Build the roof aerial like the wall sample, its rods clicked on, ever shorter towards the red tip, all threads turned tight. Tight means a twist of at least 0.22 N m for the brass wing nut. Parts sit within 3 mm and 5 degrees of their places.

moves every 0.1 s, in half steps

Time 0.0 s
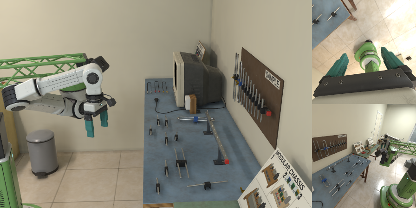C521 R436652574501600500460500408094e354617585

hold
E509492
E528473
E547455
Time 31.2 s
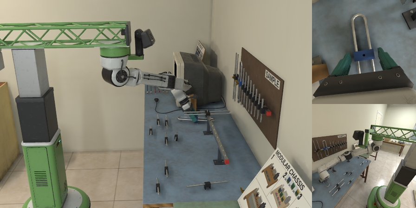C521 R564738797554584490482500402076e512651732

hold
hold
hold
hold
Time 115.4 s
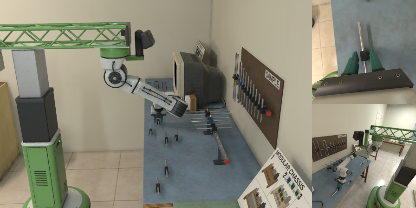C521 R500738792498587550600500505028e524671685

hold
hold
hold
hold
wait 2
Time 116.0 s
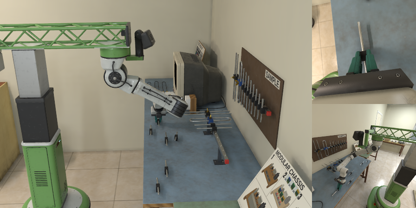C521 R500738792498587550600500505017e524671685

R498472500
R500444500500504500500
R504418499500516500500
R507404495500526500500
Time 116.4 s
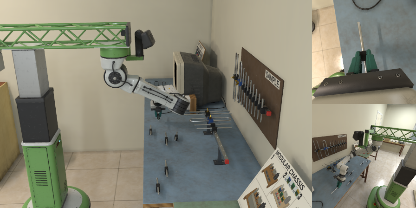C521 R500725792502587550600500497017e526668685

R517398483500532500500
R533404466500534500500
R549424445500536500500
R563446430500536500500
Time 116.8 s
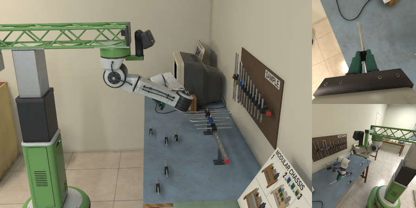C521 R508707783514586548596500472017e530661680

R571470421498536500500
R574486414498534500500
R574492412500534500500
R574494412500536500500
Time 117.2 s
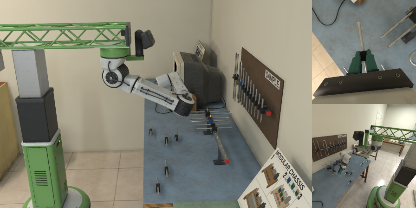C521 R523704765526586543586500449017e530660662

R574496412498536500500
R574496412498534500500
R574494412500534500500
R574494412500536500500
